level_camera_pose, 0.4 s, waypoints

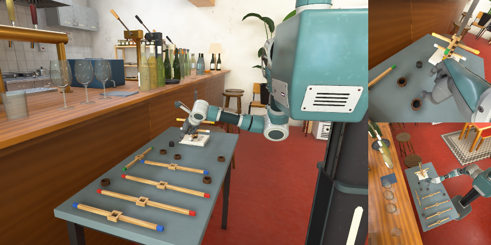R -10 386 1075, -42 90 7, 12 -3 99, 27, tips 15 18 124, 15 76 125, 6 43 74, -10 40 67, -21 39 60. Base. Camera 1215, 0 28 96, 100 -1 0
R497596519458590507512497599027t500500500i500500500m500500500r500500500l500500500 B500500500

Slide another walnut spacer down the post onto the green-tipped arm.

R478609523458591506508498600027
